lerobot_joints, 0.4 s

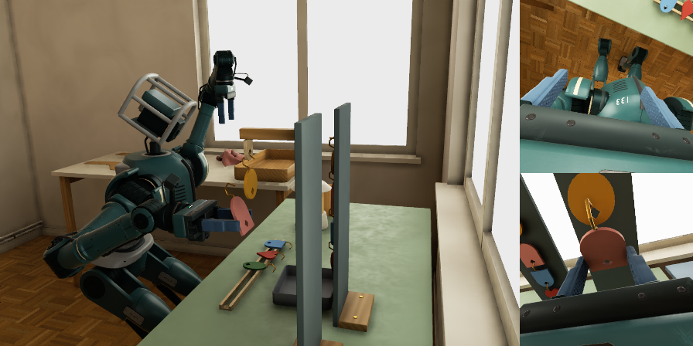R joints 147 104 -119 95 -99 25 -2, 492 -621 301, 99 -13 4, -13 -99 0, 57. L joints 167 32 -108 89 155 -115 62, 248 146 411, 0 0 -100, 0 -100 0, 110. Torso joints 175. Base. Camera 719 -1443 599, -21 95 -23, 98 21 -3
{"right_j1.pos": 147.0, "right_j2.pos": 104.3, "right_j3.pos": -118.7, "right_j4.pos": 94.9, "right_j5.pos": -98.5, "right_j6.pos": 25.4, "right_j7.pos": -2.0, "right_grip.pos": 52, "left_j1.pos": 166.8, "left_j2.pos": 31.8, "left_j3.pos": -108.2, "left_j4.pos": 89.3, "left_j5.pos": 155.4, "left_j6.pos": -115.2, "left_j7.pos": 62.3, "left_grip.pos": 100, "t1.pos": 175.3, "forward.pos": 0.0, "left.pos": 0.0, "turn_left.pos": 0.0}

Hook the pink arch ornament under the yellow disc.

{"right_j1.pos": 144.8, "right_j2.pos": 99.6, "right_j3.pos": -122.7, "right_j4.pos": 90.8, "right_j5.pos": -97.7, "right_j6.pos": 18.9, "right_j7.pos": -0.2, "right_grip.pos": 41, "left_j1.pos": 166.8, "left_j2.pos": 31.8, "left_j3.pos": -108.2, "left_j4.pos": 89.3, "left_j5.pos": 155.4, "left_j6.pos": -115.2, "left_j7.pos": 62.3, "left_grip.pos": 100, "t1.pos": 175.3, "forward.pos": 0.0, "left.pos": -0.2, "turn_left.pos": 0.0}
